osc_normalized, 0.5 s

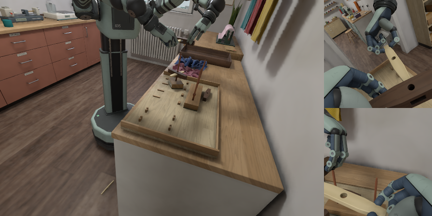R 617 36 1081, -32 56 -76, 88 47 -3, 5, tips 15 26 90, 16 50 92, 5 37 53, -8 36 47. L 593 169 1093, -26 -25 -93, -64 77 -3, 18, tips 13 -23 105, 20 -53 106, 6 -54 105, -9 -36 47. Base. Camera 1221 -391 1255, -67 48 -57, 51 85 12

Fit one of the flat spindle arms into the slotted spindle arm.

[-0.015, 0.033, -0.008, -0.007, 0.012, -0.001, 1.00, 0.000, 0.000, 0.000, 0.000, 0.000, 0.000, 0.000, 0.000, 0.000, 0.000, 0.000, 0.000, 0.000, 0.000, 0.000, 0.000, 0.000, 0.000, 0.94, 0.000, 0.000, 0.000, 0.000, 0.000, 0.000, 0.000, 0.000, 0.000, 0.000, 0.000, 0.000, 0.000, 0.000, 0.000]
